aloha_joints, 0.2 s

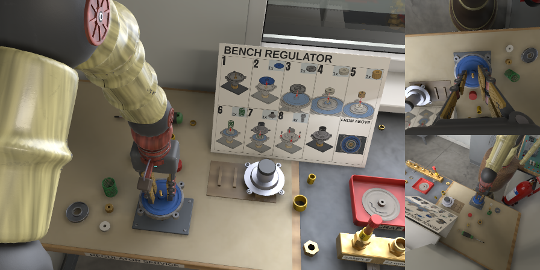R joints 8 4 43 109 0 23 -4, 444 -55 107, 0 0 -100, 6 100 0, 30. Torso joints 253. Camera -37 -179 950, 61 4 -79, 7 -100 1
[0.135, 0.073, 0.748, 1.905, 0.001, 0.408, -0.073, 0.22, 0.253]

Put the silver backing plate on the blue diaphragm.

[0.134, 0.064, 0.742, 1.910, 0.001, 0.419, -0.072, 0.22, 0.253]
